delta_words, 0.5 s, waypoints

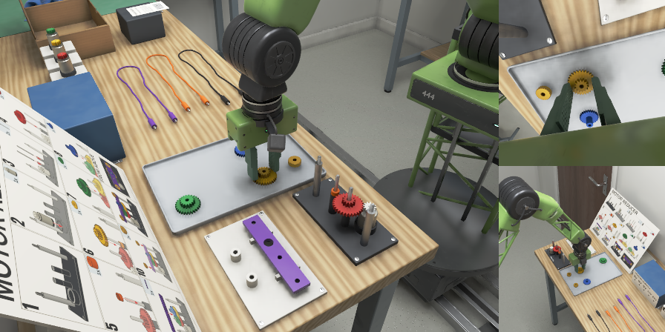R 6 501 556, 0 100 0, -88 0 -48, 34. Camera 514, -3 66 75, 100 4 0

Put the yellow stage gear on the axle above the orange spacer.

R right 0 tipaway 0 close 33
